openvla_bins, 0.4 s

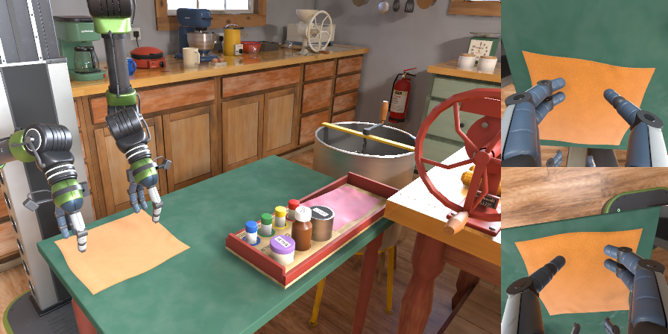R -410 167 879, -2 91 41, -67 -32 67, 57, tips 0 -37 146, 12 36 146, -12 37 147. L -273 118 994, -2 91 41, 70 30 -65, 56, tips 0 37 145, 12 -36 147, -12 -36 147. Base. Camera 582, 2 -91 -41

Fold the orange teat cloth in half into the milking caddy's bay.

127 149 137 128 128 128 115 128 128 128 128 128 128 128 128 128 128 149 138 128 128 128 115 128 128 128 128 128 128 128 128 128 128 128 128
